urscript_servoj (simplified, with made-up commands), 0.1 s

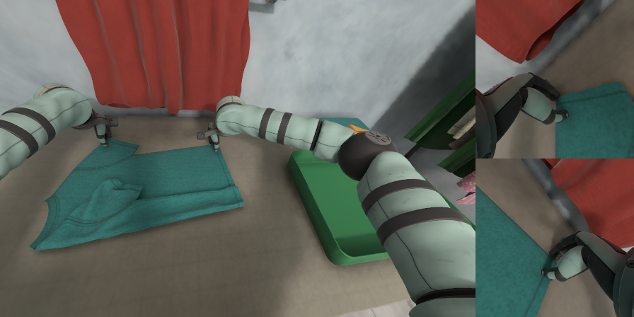R joints 98 52 -76 76 77 -68 75, 742 -168 734, 0 0 -100, 100 0 0, 27, tips 12 19 105, 18 59 105, 3 59 105. L joints 103 27 -67 25 83 -60 42, 828 152 733, 0 0 -100, -100 0 0, 30, tips 13 -18 104, 18 -60 105, 4 -61 105. Torso joints 76. Base. Head -21 24. Camera 282 -33 1160, 63 -32 -70, -32 -94 13
right: servoj([1.7117, 0.9031, -1.3236, 1.3228, 1.3499, -1.1912, 1.3077])
right: rq_move(169)
right: set_thumb([0.012, 0.019, 0.105])
right: set_index([0.018, 0.059, 0.105])
right: set_middle([0.003, 0.059, 0.105])
left: servoj([1.7904, 0.4697, -1.1683, 0.4427, 1.4459, -1.0432, 0.7275])
left: rq_move(160)
left: set_thumb([0.013, -0.018, 0.104])
left: set_index([0.018, -0.060, 0.105])
left: set_middle([0.004, -0.061, 0.105])
set_torso([0.076])
set_base([0.000, 0.000, 0.0000])
set_head([-0.3589, 0.4219])

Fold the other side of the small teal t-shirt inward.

right: servoj([1.7063, 0.8990, -1.3247, 1.3176, 1.3438, -1.1846, 1.3061])
right: rq_move(170)
right: set_thumb([0.013, 0.020, 0.105])
left: servoj([1.7893, 0.4646, -1.1681, 0.4335, 1.4458, -1.0385, 0.7210])
left: set_index([0.017, -0.060, 0.105])
set_base([0.000, 0.000, 0.0001])
